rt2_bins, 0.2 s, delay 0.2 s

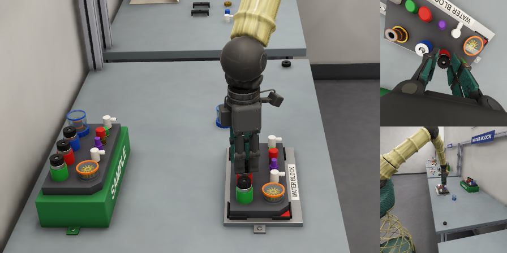R 795 -24 954, 0 0 -100, 28 96 0, 30. Camera 1275 919 1684, -31 -80 -52, -92 39 -5

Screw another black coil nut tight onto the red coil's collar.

0 128 128 128 128 128 214 187
